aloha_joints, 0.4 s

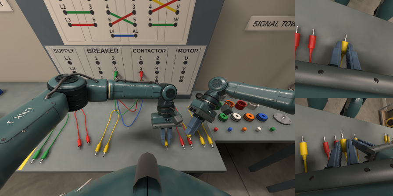R joints 77 52 -96 94 130 -83 -165, 355 -166 71, -56 51 -65, -9 74 67, 12. L joints 80 0 -101 75 112 -83 -104, 340 -77 25, -49 -4 -87, -8 100 0, 12. Torso joints 361. Base. Head 0 44. Camera 112 0 493, 72 0 -69, 0 -100 0
[1.398, 0.003, -1.768, 1.310, 1.960, -1.441, -1.817, 0.11, 1.344, 0.905, -1.669, 1.648, 2.278, -1.446, -2.873, 0.11, 0.361, 0.000, 0.000, 0.000, 0.000, 0.767]

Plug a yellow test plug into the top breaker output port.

[1.524, 0.190, -1.718, 1.676, 2.026, -1.397, -1.569, 0.00, 1.500, 1.088, -1.678, 2.004, 2.214, -1.382, -2.441, 0.00, 0.361, 0.000, 0.000, 0.000, 0.001, 0.767]
